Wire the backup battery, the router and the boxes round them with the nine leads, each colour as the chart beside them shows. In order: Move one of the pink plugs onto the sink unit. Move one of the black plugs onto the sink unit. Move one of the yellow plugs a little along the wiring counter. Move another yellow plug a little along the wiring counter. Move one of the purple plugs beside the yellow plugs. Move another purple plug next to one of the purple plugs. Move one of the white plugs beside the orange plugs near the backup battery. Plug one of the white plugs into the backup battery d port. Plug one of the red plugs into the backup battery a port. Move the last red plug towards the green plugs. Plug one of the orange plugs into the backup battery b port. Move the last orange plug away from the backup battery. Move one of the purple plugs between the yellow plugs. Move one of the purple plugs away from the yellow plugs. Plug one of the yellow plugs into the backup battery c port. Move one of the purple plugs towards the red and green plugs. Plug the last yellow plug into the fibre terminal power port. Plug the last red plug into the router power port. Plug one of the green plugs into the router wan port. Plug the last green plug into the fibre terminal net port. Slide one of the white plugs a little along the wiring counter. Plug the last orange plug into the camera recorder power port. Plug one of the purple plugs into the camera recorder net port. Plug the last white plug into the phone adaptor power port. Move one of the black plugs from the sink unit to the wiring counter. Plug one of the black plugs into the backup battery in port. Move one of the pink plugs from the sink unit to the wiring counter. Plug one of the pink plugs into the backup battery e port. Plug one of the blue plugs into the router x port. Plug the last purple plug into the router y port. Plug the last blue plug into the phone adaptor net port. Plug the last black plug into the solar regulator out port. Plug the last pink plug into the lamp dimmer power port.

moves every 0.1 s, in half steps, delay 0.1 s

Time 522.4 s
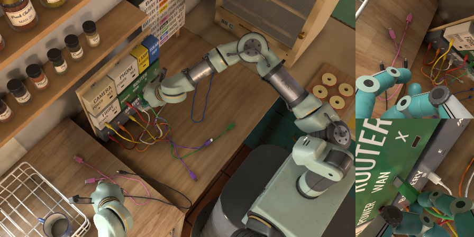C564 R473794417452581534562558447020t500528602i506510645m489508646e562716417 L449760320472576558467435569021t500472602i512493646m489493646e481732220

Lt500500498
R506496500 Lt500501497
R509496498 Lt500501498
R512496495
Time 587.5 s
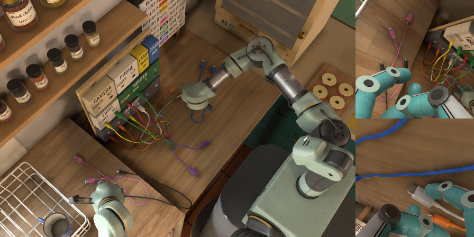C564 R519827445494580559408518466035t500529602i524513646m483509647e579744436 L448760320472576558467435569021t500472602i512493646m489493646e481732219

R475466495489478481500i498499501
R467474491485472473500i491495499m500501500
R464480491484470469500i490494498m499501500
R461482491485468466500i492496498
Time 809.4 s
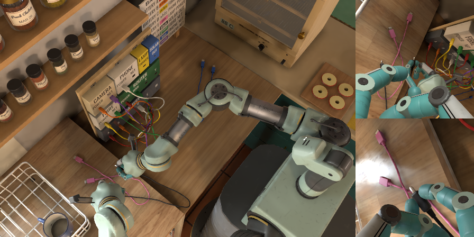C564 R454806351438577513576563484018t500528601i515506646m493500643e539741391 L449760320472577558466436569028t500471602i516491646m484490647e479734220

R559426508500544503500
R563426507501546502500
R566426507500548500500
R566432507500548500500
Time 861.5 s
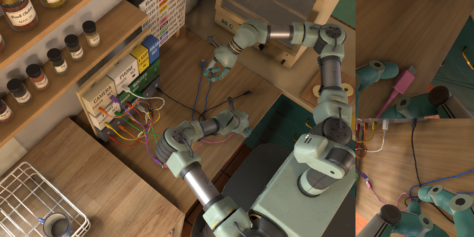C564 R535792443442577472569564533021t500528600i512507647m488506647e638740446 L577828410550577540560436548044t500471602i526485646m472486646e501748347

Rt500501502 Li490500502m517494499
Li494500501
Li500499500m501494500
Rt500499498 Li506498499m490496501
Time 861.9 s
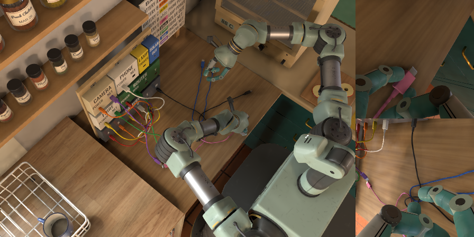C564 R535792443442577472569564533021t500529602i512507647m488506647e638740446 L577828410550577540560436548032t500471602i518487648m487484645e501748347

hold
Li509499498m484504501
Li509499498m481505501
L503498495i510498498m480504501
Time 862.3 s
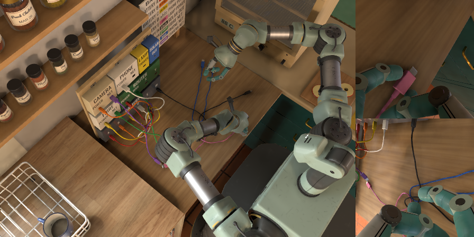C564 R535792443442577472569564533021t500528600i512507647m488506647e638740446 L577829410550577540560436548039t500471602i523487645m478486645e501748347

Rt500500501 L502486496i507497500m489500501
Rt500501501 L500474494i502496502m504497501
Rt500501502 L491456489500496500500i496499502m510496500
L490462488i494501502m511498500
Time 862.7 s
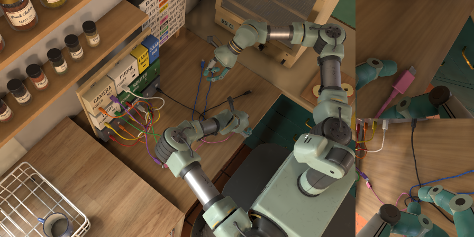C564 R535792443442577472569564533021t500528601i512507647m488506647e638740446 L577827410550577540560436548050t500471602i531483645m467487646e500746347

hold
Rt500500498
Rt500499498 Li498501500
hold
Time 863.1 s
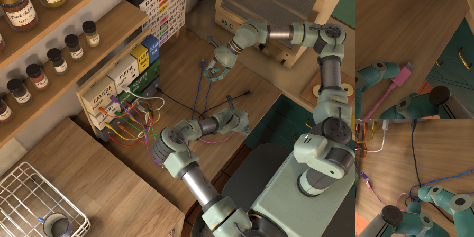C564 R535792443442577472569564533021t500528601i512507647m488506647e638740446 L576823409549577541559436549042t500471602i525485647m475486646e499744346

R499498490 L498492494500498500500
R492498472 L486474486500496500500
R483500446t500500501 L467454473500490500500
R471504412500502500500t500501501 L440436454500482500500
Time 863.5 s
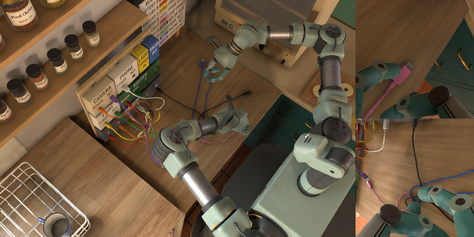C564 R534792440442577472569564533021t500528600i512507647m488506647e638740446 L574820408549577542558436550041t500471602i525486647m475486646e497742344

R463508387t500501502 L417426439502474499500
R457512371 L400424430503468500500
R456516367500502500500 L393426425500466500500e413458396
R456520367t500500498 L389430424500466500500e426454393
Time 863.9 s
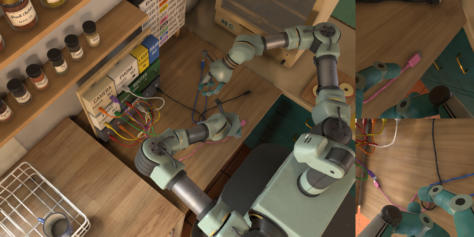C564 R527794422442577473570564532021t500528602i512507647m488506647e631740447 L559809399542576549549435558041t500471602i525486647m475486646e483737330

R458524369500504500500t500499498 L387432425500466500500e429450385
R458530369 L387438425500466500500e438452380
R458534369 L386438426500466500500
R458538369498504501500 L384440425500466500500
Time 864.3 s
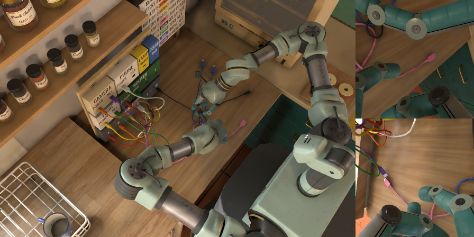C564 R521799401442577474570564532021t500528600i512507647m488506647e617740447 L541799387532576556537435567041t500471602i525486647m475486646e472729311

R459544373t500500501e381540483 L383442423500466500500
R458550376t500501501 L385442422498466501500
R459560383t500501502 L386444421498466501500e480458358
R461570389500502500500 L386446421498464501500e488462358
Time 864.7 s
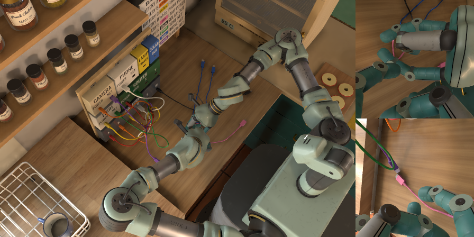C564 R514807382441577474571564530021t500528601i512507647m488506647e598747444 L521790375520576561524436573041t500471602i525486647m475486646e467723288

R464576405500504500500 L386448421500464500500e496466352
R472570427t500499498 L385450419500464500500e505478357
R482556450 L385450419500466500500e513484356
R491532474 L387450418500466500500e519492361
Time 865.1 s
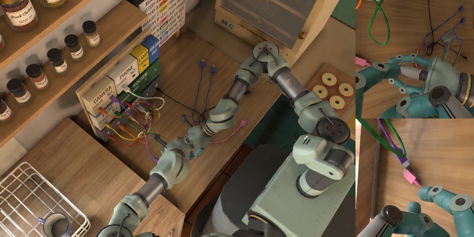C564 R508819368441577475571564529021t500528601i512507647m488506647e584759438 L502782362508576564509435576041t500471602i525486647m475486646e467718264

L388450416498466501500e524498367
L391450417498466501500e528506375
Rt500500501 L391452414498466501500e533512386
Rt500501501 L393452413500466500500
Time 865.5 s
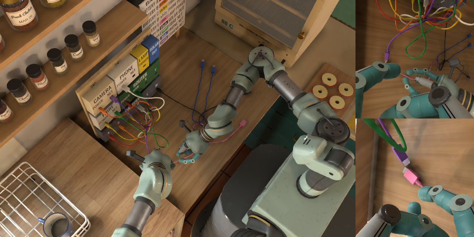C564 R508821367441577475571564529021t500528600i512507647m488506647e583761437 L484774349496576564495435576041t500471602i525486647m475486646e472719243

R503498500t500501502 L393452413500464500500
L394452411500464500500
L396452410498464501500
Rt500500498 L394450408498466501500
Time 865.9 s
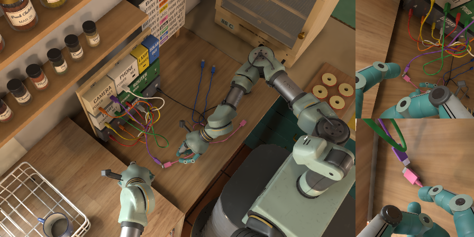C564 R508821367441577475571564529021t500528602i512507647m488506647e583761437 L465767334483576563480435574041t500471602i524486647m475486646e477724227

Rt500499498 L404452414498468501500e529520447
L419458425500472500500e523512462
L441468445500478500500e515506477
L467480467
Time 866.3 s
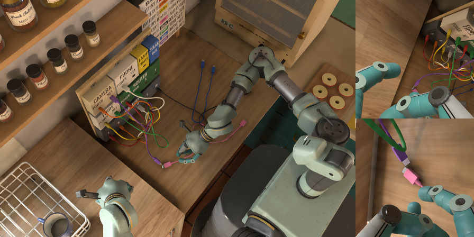C564 R508821367441577475571564529021t500528600i512507647m488506647e583761437 L451761321474576559469435569041t500471602i524486647m475486646e482727219

Rt500500501
Rt500501501 L497494497498498501500
Rt500501502
hold
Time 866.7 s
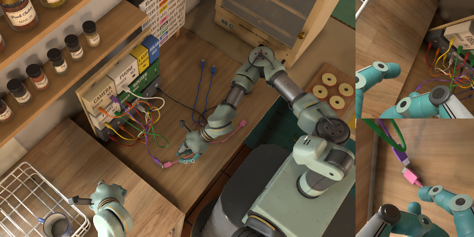C564 R508821367441577475571564529021t500528602i512507647m488506647e583761437 L449760320472576558467436569041t500471602i524486647m475486646e482727218

hold
Rt500500498
Rt500499498
R504498502 L507496505
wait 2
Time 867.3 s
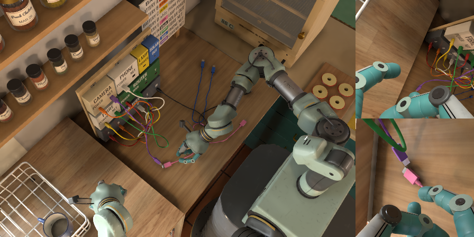C564 R508821367441577475571564529021t500528600i512507647m488506647e584761437 L449760320472577558467436569041t500471602i524486647m475486646e482727219

Rt500500501
Rt500501501
Rt500501502
hold
R500500497
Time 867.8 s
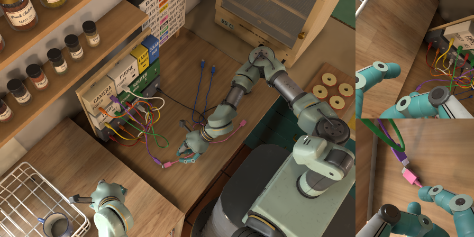C564 R508821367441577475571564529021t500528602i512507647m488506647e584761437 L449760320472577558467436569041t500471602i524486647m475486646e482727219

R492508494t500499498
R482518491
R471532488
R470538486
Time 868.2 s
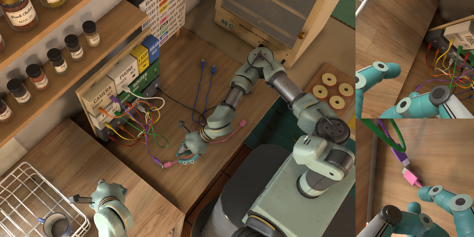C564 R506823366441577475571564529021t500528601i512507647m488506647e581763435 L449759320472577558467436569041t500471602i524486647m475486646e482727219

R477540488
R485532492t500500501
R491522495501500502500t500501501
R492510496t500501502
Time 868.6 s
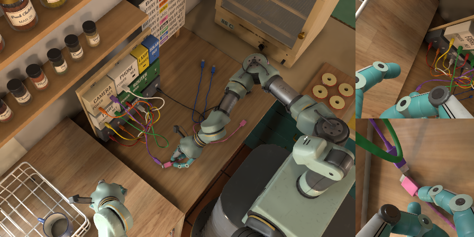C564 R502829364441577475571564529021t500528601i512507647m488506647e579768433 L449760320472577558467436569041t500471602i524486647m475486646e482727219

hold
Rm501501500
Rt500500498i501502500
Ri502503500m501502501
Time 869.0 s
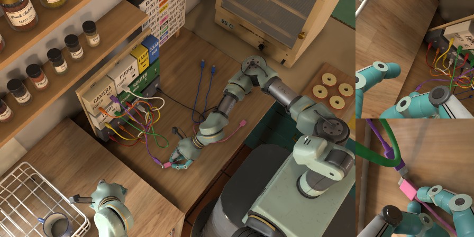C564 R501830364441577476571564529020t500528602i511506646m488506646e578768432 L449759320472576558467436569041t500471602i524486647m475486646e482727219

Rt500499498i503503501m501503501
R503500500i494498499m508498499
Ri487493493m514494492
Rt500500501m513494493
Ri490496494m509497494
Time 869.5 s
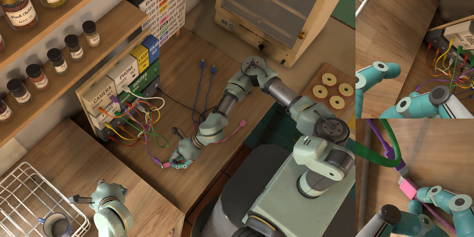C564 R501831364441577476571564529013t500528600i508504645m494503645e578769432 L449760320472577558467436569041t500471602i524486647m475486646e482727219

Rt500501502i492501496m508499496
Ri492502497
Rt500500498
hold
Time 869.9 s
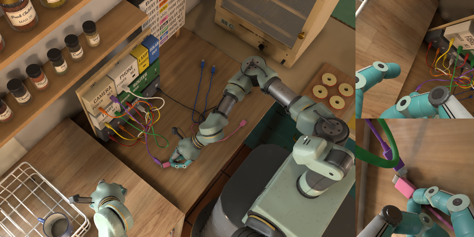C564 R501831364441577476571564529013t500528602i507503644m494503644e578769432 L449760320472577558467436569041t500471602i524486647m475486646e482727219

hold
hold
hold
R503490500
R502480499
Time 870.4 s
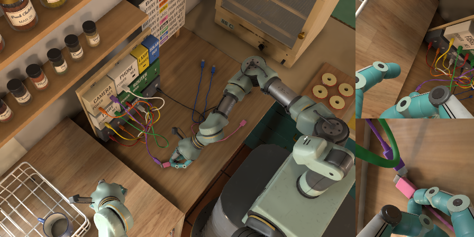C564 R501831364441577476571564529012t500528599i507503644m494503644e578769432 L449760320472577558467436569041t500471602i524486647m475486646e482727219

R501466502500504500500
R504452505500508500500
R512444514500518497500
R521442525502528496500
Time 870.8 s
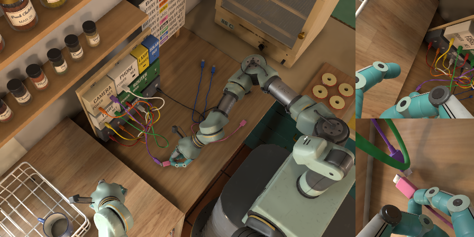C564 R501826364440577477572564528012t500528599i507504644m494503644e578765433 L449760320472577558467436569041t500471602i524486647m475486646e482727219

R530444535502538493500
R532446544501546492500
R534450550501550492500e499458508
R532456557501552492500e501452510
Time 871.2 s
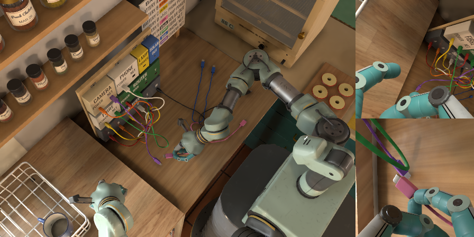C564 R505817370440579490578561513012t500528599i507504644m494503644e578759435 L449760320472577558467436569041t500471602i524486647m475486646e482727219

R530464564501552492500
R526468572499552490500
R520476580498552491500
R514484588498552491500
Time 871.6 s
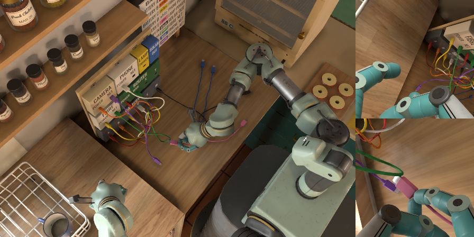C564 R509812381443582507581557490012t500528599i507504644m494503644e580752436 L449759320472577558467436569041t500471602i524486647m475486646e482728219

R506492594499552493500
R496498598499550493500
R483506601499546493500
R468514602496540493500
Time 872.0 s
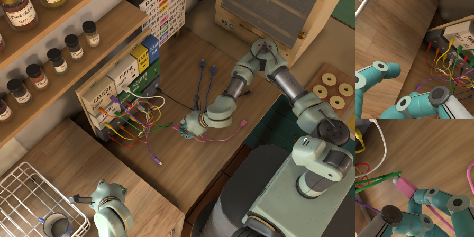C564 R509811397451585521577553466012t500528599i507504644m494503644e583751438 L449759320472577558467436569041t500471602i524486647m475486646e482728219

R450520602496534493500
R435524599498526494500
R422526591499520493500
R418526579500514494500
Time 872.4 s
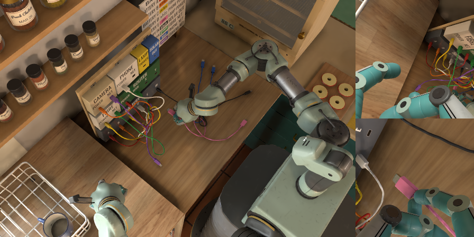C564 R501814413459587528572549451012t500528599i507504644m494503644e581753437 L449760320472577558467436569041t500471602i524486647m475486646e482728219

R423524564499512496500
R433518548500510497500
R452512533
R468508521500504500500
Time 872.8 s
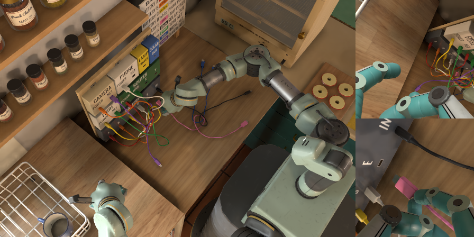C564 R489818423464588530570547446012t500528599i507504644m494503644e574756432 L449760320472577558467436569041t500471602i524486647m475486646e482728219

hold
R494500505
hold
hold
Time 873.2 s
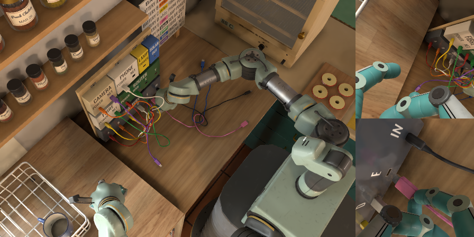C564 R485820425465589530570546445013t500528599i507504644m494503644e572757431 L449759320472577558467436569041t500471602i524486647m475486646e482728219

hold
hold
hold
hold
